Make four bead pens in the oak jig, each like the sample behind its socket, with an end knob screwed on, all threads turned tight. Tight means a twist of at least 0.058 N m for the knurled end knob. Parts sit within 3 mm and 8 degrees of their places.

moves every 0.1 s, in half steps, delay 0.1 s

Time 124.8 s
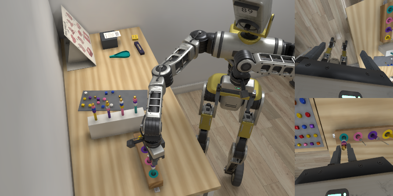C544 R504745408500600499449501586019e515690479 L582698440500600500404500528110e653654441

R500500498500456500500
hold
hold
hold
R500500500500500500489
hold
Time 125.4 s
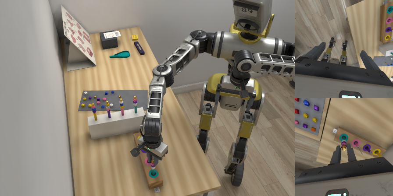C544 R504745407500600500420500560019e516690479 L582698440500600500404500528110e653654441

hold
hold
R500500500500526500500
R500500500500572500496
R500500500500602500500e497498503
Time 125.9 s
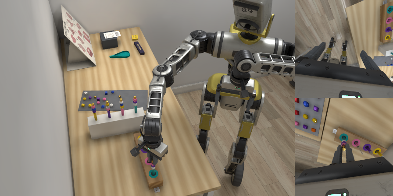C544 R504745407500600500424500565012e516690479 L582698440500600500404500528110e653654441

R500500500500612500500
R500500500500612500500
R500500500500612500500
R500500500500614500500
R500500500500614500500e498494500
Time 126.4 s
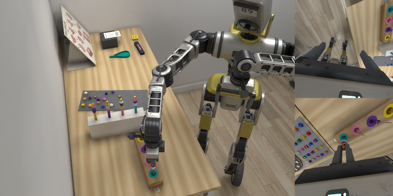C544 R504745407500600500515500599012e515690479 L582698440500600500404500528110e653654441

R500500500500612500500
R500498500500612500500
R500500500500614500500
R500500500500614500500
R500500500500614500500
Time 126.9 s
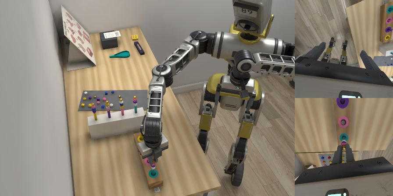C544 R504745408500600500597500525012e515690479 L582698440500600500404500528110e653654441

R498500500500614500500
R500500500500614500500e501496496
R500500500502612500500
R500500500500612500500
R500500500500614500500
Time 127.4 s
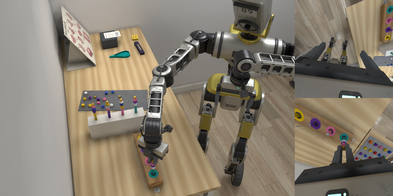C544 R504745407500600501570500428012e516691479 L582698440500600500404500528110e653654441

R498500501500614500500
R500500500500612500500
R500500500500612500500e498494500
R500500500500614500500
R498498500500614500500
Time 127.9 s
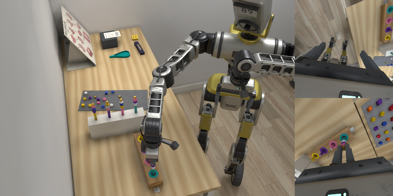C544 R504745407500600500482500402012e516691479 L582698440500600500404500528110e653654441

R500498500500614500500
R500500500500614500500
R500500500500612500500
R500500500500588500500
R500500500500544500500
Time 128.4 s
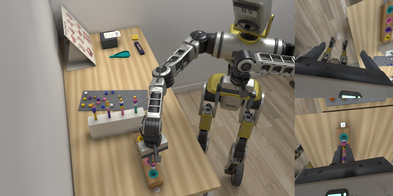C544 R504745408501600500405501468012e516692479 L582698440500600500404500528110e653654441

hold
hold
R500500500500500500510
R500500500500500500507
hold
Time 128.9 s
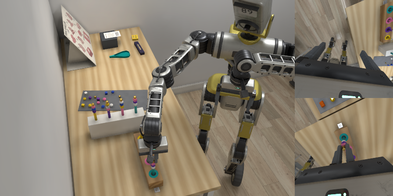C544 R504745408501600500401501487022e515692479 L582698440500600500404500528110e653654441

hold
R500500500500492500500
R500500500500452500500
R500500500500410500500e500490498
R500500500500392500500
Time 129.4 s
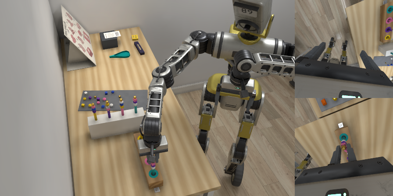C544 R504745408501600500404501472019e515692479 L582698440500600500404500528110e653654441

R500500500500388500500
R500500500500386500500
R500500500500386500500
R500500500500388500500
R500500500500388500500
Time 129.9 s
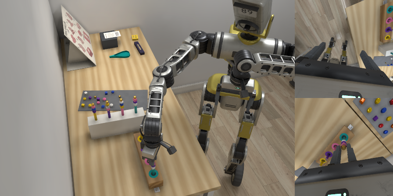C544 R504745408500600501475501403019e516691479 L582698440500600500404500528110e653654442

R500500500500386500500e500496502
R500502500500386500500
R498500500500388500500
R500500500500388500500
R500500500500386500500
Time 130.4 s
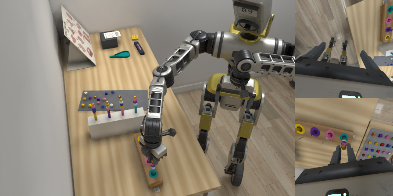C544 R504745407500600500579501439019e516691479 L582698440500600500404500528110e653654441

R500500500500386500500e498494501
R500500500500388500500
R500500500500388500500
R500500500500386500500
R500500500500386500500
